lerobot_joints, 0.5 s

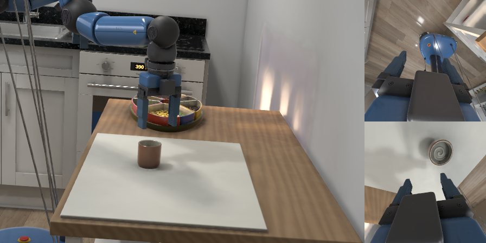R joints 68 15 82 0 -97 15, 248 -635 99, 0 0 -100, -99 -11 0, 76. L joints 5 -20 130 0 -110 -5, 300 235 155, 0 0 -100, 0 -100 0, 94. Torso joints 845. Base. Camera -347 -1961 505, 43 86 -27, 90 -43 8
{"right_j1.pos": 68.3, "right_j2.pos": 15.4, "right_j3.pos": 81.8, "right_j4.pos": 0.3, "right_j5.pos": -97.2, "right_j6.pos": 15.1, "right_grip.pos": 81, "left_j1.pos": 5.0, "left_j2.pos": -20.2, "left_j3.pos": 130.0, "left_j4.pos": 0.0, "left_j5.pos": -109.9, "left_j6.pos": -5.1, "left_grip.pos": 100, "t1.pos": 845.0, "forward.pos": 0.0, "left.pos": 0.0, "turn_left.pos": 0.0}

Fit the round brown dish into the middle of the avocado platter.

{"right_j1.pos": 74.9, "right_j2.pos": 22.0, "right_j3.pos": 72.3, "right_j4.pos": 0.0, "right_j5.pos": -94.0, "right_j6.pos": 8.6, "right_grip.pos": 81, "left_j1.pos": 5.1, "left_j2.pos": -20.2, "left_j3.pos": 130.0, "left_j4.pos": 0.0, "left_j5.pos": -109.9, "left_j6.pos": -5.1, "left_grip.pos": 100, "t1.pos": 845.0, "forward.pos": 0.0, "left.pos": 0.0, "turn_left.pos": 0.0}
